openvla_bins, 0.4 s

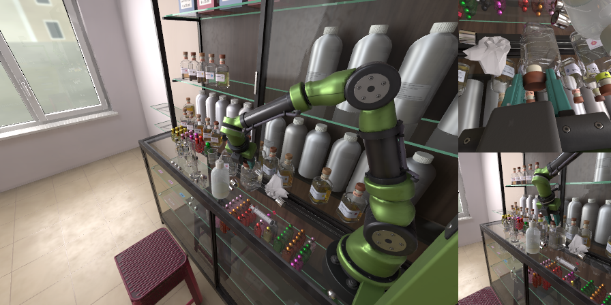R 67 38 702, 26 50 82, -86 -27 44, 32. Camera 570, 0 -85 -52

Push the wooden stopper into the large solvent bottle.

145 92 154 125 139 138 61
